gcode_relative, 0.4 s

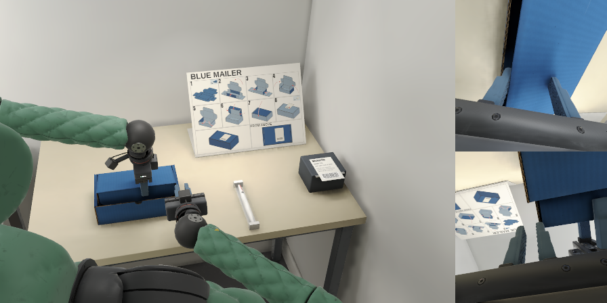R 761 -196 966, 96 22 -15, -23 97 -4, 17. L 791 -79 957, 22 5 -97, 95 23 22, 56. Base. Camera -293 -334 1880, 81 1 -59, 2 -100 2

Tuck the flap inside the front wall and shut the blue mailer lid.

T1 G91 G1 X15.1 Y-106.6 Z15.0 A-20.7 B-0.7 C-0.8 S30.0
T2 G91 G1 X-9.7 Y-4.1 Z-17.8 A-1.6 B5.9 C0.1 S79.8
